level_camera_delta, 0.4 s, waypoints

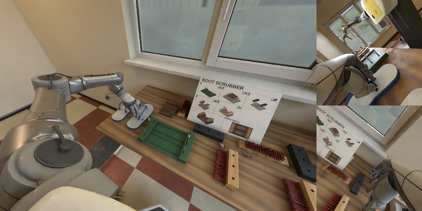R 604 280 105, 0 100 0, 50 0 87, 104, tips 9 -10 133, 25 112 135, 7 113 135, -11 113 131. L -161 530 542, 34 93 -17, -69 37 62, 3, tips 17 -40 134, 26 -60 135, 6 -59 135, -11 -43 68. Base. Head 30 40. Camera 579, 0 65 76, 100 0 0

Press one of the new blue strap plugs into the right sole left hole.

R500500500500500500500 L500495501505502504497t501490497i499505498m500504498r500499495 B500500500 E499500
